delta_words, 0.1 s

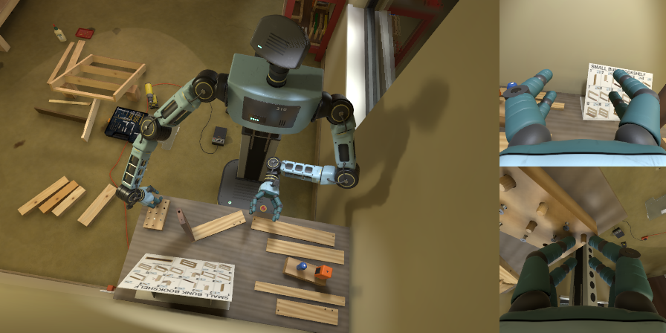R -348 1385 428, 30 93 22, -61 1 80, 17, tips 18 -17 131, 19 16 131, -19 17 131, -19 -17 131. L 151 1132 293, -22 -5 -97, -96 -19 23, 84, tips 19 50 131, 19 -50 131, -19 -50 131, -19 50 131. Base. Camera 1441, 7 91 40, 100 -8 0

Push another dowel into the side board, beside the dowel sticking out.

R right 0 open 1t500500500i500500500m500500500r500500500 L right 0 open 1t500501500i500500500m500500500r500501500 B500500500
